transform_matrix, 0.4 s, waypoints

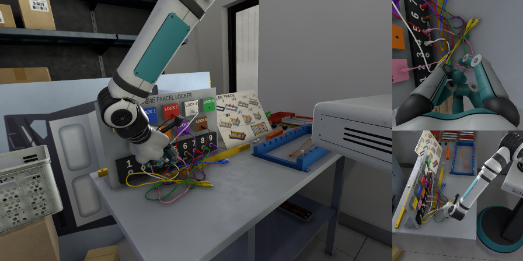R 441 468 137, 52 -35 -78, -55 56 -62, 24, tips 0 16 123, 16 -5 146, -15 -21 75, 12 -15 97, -15 -5 147. Base. Camera -130 504 386, 94 -23 -27, -26 -96 -7
matrix: -0.655 -0.548 0.520 0.441 -0.749 0.562 -0.352 0.468 -0.099 -0.620 -0.778 0.137; gripper: 0.024; thumb: 0.000 0.016 0.123; index: 0.016 -0.005 0.146; middle: -0.015 -0.021 0.075; ring: 0.012 -0.015 0.097; little: -0.015 -0.005 0.147
base: 0.000 0.000 0.000

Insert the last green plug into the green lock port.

matrix: -0.911 -0.305 0.276 0.456 -0.390 0.854 -0.344 0.417 -0.131 -0.421 -0.897 0.153; gripper: 0.031; thumb: 0.000 0.027 0.104; index: 0.016 -0.005 0.147; middle: -0.013 -0.018 0.090; ring: 0.012 -0.017 0.093; little: -0.015 -0.006 0.147
